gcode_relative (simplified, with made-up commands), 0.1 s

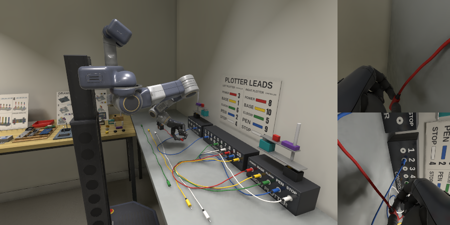R 387 -60 59, 5 -70 -72, 100 3 3, 1, tips 18 35 106, 19 57 108, 7 45 63, -10 43 56, -22 42 51. L 428 670 49, 4 74 -67, -100 3 -2, 2, tips 19 -33 108, 19 -55 109, 6 -45 63, -10 -43 56, -22 -42 51. Base. Camera 41 -918 486, 28 92 -27, 95 -30 -1

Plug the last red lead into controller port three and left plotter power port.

T1 G91 G1 X0.7 Y-12.8 Z-0.3 A0.0 B0.0 C0.9 S0.0
T2 G91 G1 X4.3 Y-13.5 Z-6.6 A-0.9 B0.5 C-0.9 S0.0
T2 M100 (thumb) 1.0 0.1 -0.6
T2 M100 (index) -0.6 -1.6 1.5
